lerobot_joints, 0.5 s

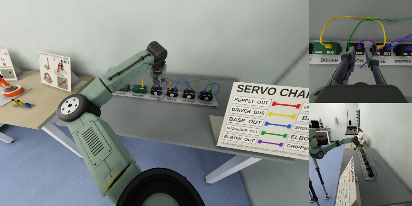R joints -58 95 71 103 -80 -86 -43, 816 52 126, 48 -2 -88, -3 -100 1, 29. Torso joints 620. Base. Camera 237 10 503, 71 9 -70, 12 -99 0
{"j1.pos": -58.3, "j2.pos": 95.1, "j3.pos": 71.2, "j4.pos": 103.3, "j5.pos": -80.2, "j6.pos": -86.0, "j7.pos": -43.4, "grip.pos": 24, "t1.pos": 619.6, "forward.pos": 0.0, "left.pos": 0.0, "turn_left.pos": 0.0}

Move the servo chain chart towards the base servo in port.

{"j1.pos": -55.8, "j2.pos": 98.5, "j3.pos": 60.1, "j4.pos": 99.9, "j5.pos": -91.6, "j6.pos": -86.8, "j7.pos": -29.0, "grip.pos": 53, "t1.pos": 619.3, "forward.pos": 0.1, "left.pos": 0.1, "turn_left.pos": 0.0}
